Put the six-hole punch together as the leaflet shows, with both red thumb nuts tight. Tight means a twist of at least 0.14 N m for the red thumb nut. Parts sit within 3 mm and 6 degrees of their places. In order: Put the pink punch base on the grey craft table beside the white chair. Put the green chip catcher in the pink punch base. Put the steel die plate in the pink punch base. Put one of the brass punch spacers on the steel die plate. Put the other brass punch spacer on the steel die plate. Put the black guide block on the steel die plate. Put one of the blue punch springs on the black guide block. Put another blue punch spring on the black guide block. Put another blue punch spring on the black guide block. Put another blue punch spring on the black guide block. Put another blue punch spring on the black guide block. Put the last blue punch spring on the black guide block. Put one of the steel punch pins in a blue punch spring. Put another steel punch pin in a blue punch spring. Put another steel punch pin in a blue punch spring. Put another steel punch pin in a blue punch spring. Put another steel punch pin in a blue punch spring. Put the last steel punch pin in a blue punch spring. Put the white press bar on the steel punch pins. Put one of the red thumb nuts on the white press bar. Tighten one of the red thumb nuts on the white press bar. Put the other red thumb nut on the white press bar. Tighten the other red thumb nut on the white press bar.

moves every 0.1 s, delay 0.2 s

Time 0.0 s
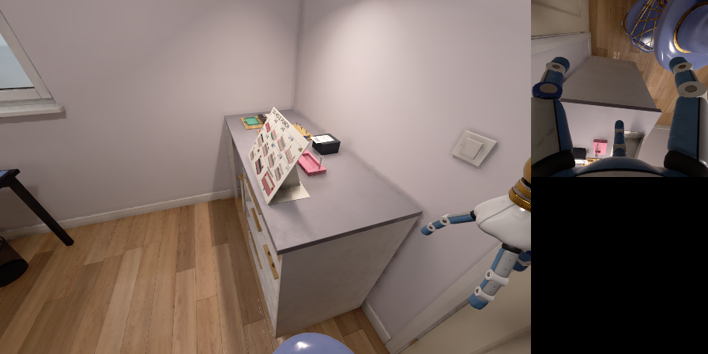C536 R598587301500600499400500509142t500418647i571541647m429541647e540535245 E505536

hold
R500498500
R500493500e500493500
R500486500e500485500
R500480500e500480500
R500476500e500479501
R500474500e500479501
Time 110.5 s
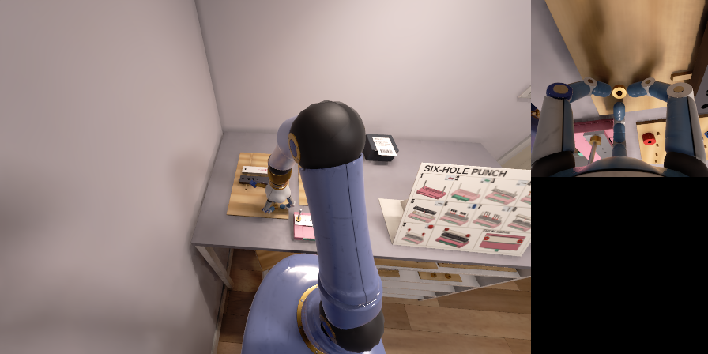C552 R512672349500600500571500570026t500478633i518510632m482510633e520545301 E505552

hold
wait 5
Rt500506500i496498500m505498500
hold
Ri496498500m505497500
Rt500504500i496498500m505497500
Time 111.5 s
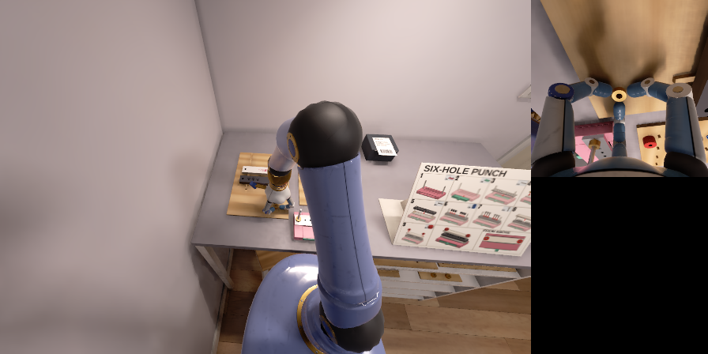C552 R512673349500600500571500570019t500483633i516509633m485509633e520545302 E505552

Rt500500499i499499499m501499499
Rt500502498i497498498m503498497
Rt500504497i494496496m506497495
Rt500504497i494497496
Ri494497496
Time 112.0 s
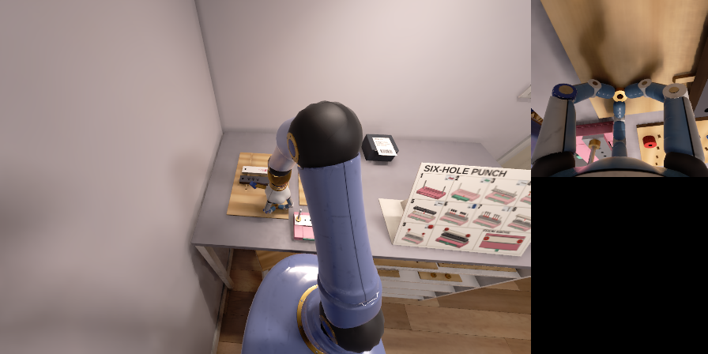C552 R512673349500600500571500570015t500484632i514508632m487507632e520545302 E505552

hold
hold
hold
R500494500
R500484500500501500500
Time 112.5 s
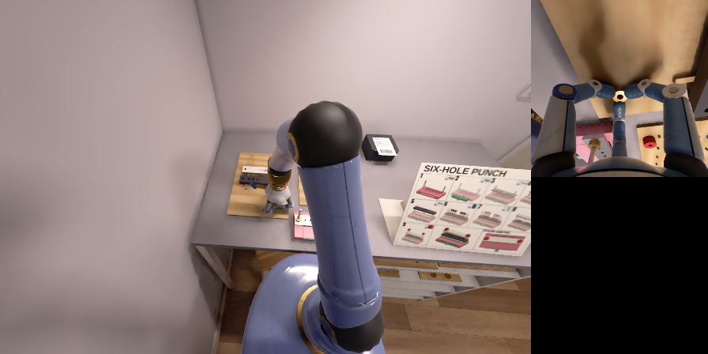C552 R512673349500600500571500570014t500485632i514508632m487507632e520545302 E505552

R500470500500502500500
R500457500500503500500
R505453498500506500500
R516458495500508500500
R529468491499510500500
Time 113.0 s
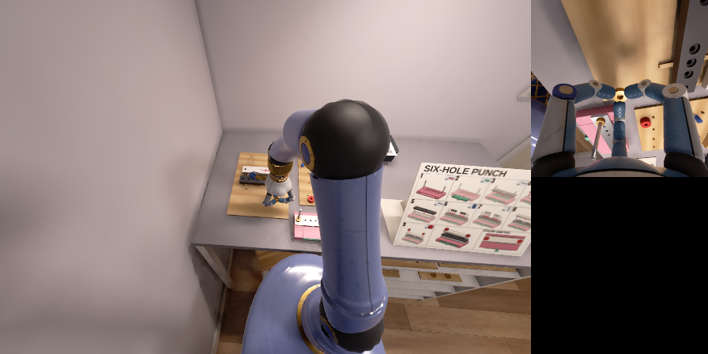C552 R513656349500600501575500566014t500485632i514508632m487507632e524538290 E505552

R544481486499512499500
R554491484499513499500
R558496482499513500500
R558497482500514500500
R559497482500514499500
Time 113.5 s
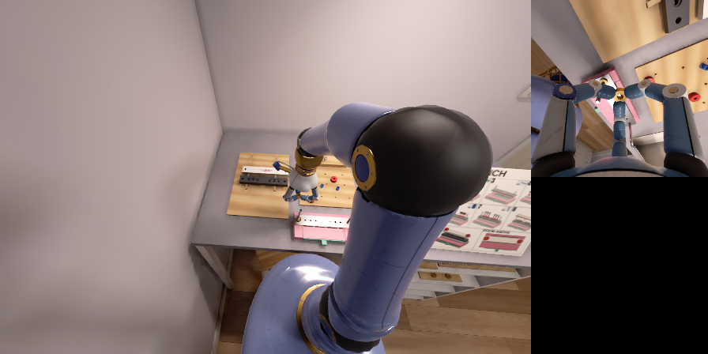C552 R536646341499600500587500549014t500485632i514508632m487507632e535532278 E505552

R557497483499513499500
R555497483499512499500
R549498485500511499500
R541498487500510499500
R532499491499507499500
